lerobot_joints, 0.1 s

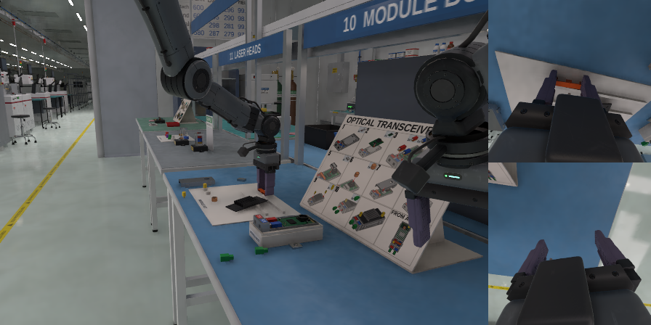R joints -28 35 -6 130 -63 -70 88, 258 -260 146, 26 -3 -97, 3 -100 4, 94. L joints 23 16 12 47 -29 -70 -4, 512 424 15, 0 0 -100, -26 -97 0, 48. Torso joints 610. Base. Camera -209 -427 341, 58 78 -21, 80 -60 0
{"right_j1.pos": -28.1, "right_j2.pos": 34.8, "right_j3.pos": -6.4, "right_j4.pos": 129.8, "right_j5.pos": -63.0, "right_j6.pos": -69.6, "right_j7.pos": 88.4, "right_grip.pos": 100, "left_j1.pos": 23.2, "left_j2.pos": 15.5, "left_j3.pos": 11.9, "left_j4.pos": 46.6, "left_j5.pos": -28.9, "left_j6.pos": -70.5, "left_j7.pos": -4.5, "left_grip.pos": 51, "t1.pos": 610.3, "forward.pos": 0.0, "left.pos": 0.0, "turn_left.pos": 0.0}

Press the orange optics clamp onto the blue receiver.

{"right_j1.pos": -28.1, "right_j2.pos": 34.8, "right_j3.pos": -6.4, "right_j4.pos": 129.8, "right_j5.pos": -62.9, "right_j6.pos": -69.6, "right_j7.pos": 88.4, "right_grip.pos": 100, "left_j1.pos": 22.8, "left_j2.pos": 15.4, "left_j3.pos": 12.4, "left_j4.pos": 47.8, "left_j5.pos": -29.5, "left_j6.pos": -71.4, "left_j7.pos": -4.2, "left_grip.pos": 36, "t1.pos": 610.3, "forward.pos": -0.2, "left.pos": 0.1, "turn_left.pos": 0.0}
